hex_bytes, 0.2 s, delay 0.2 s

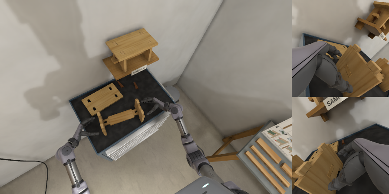R 103 923 398, -84 44 -31, -35 -2 94, 86, tips 14 -5 124, 25 94 128, 5 98 126, -15 99 122, -38 96 106. L -227 927 249, 84 38 39, 41 3 -91, 88, tips 15 4 125, 25 -98 126, 5 -99 125, -15 -99 122, -39 -97 106. Base. Camera 1001, 10 88 46, 99 -11 0

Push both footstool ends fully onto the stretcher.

7EF7F88168008068141978008008008008008008008008008008008008008008007F77FC806800800800158800800800800800800800800800800800800800800800800800800
